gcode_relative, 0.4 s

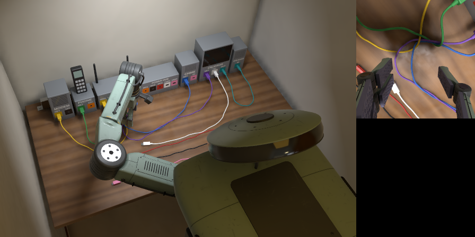R 708 134 902, 3 3 -100, 78 -63 0, 69. Base. Camera -213 396 2123, 54 -28 -79, -39 -92 6

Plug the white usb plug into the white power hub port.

G91 G1 X-58.0 Y-20.0 Z-9.0 A-0.1 B0.0 C23.8 S78.1
